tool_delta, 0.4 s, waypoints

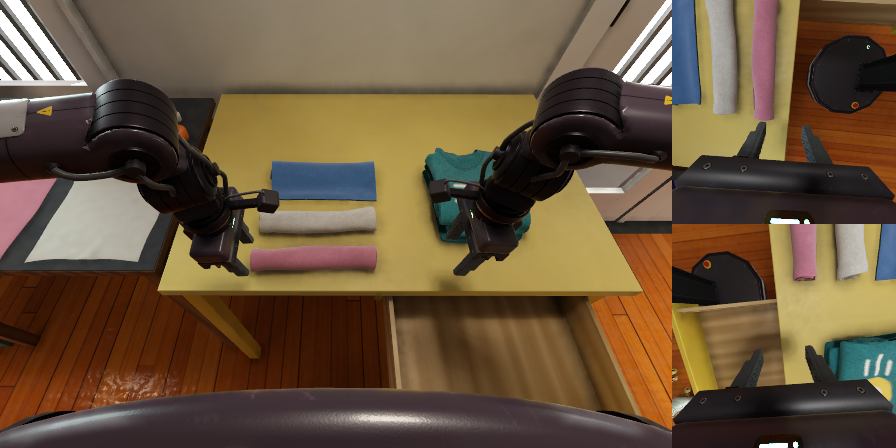R 209 485 267, -10 99 0, 1 0 100, 60. L -158 485 261, 11 99 7, -1 7 -100, 50. Base. Head 0 56. Camera 1417, 0 83 55, 100 0 0

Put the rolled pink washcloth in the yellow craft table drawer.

R506501503 L500499503500500500500
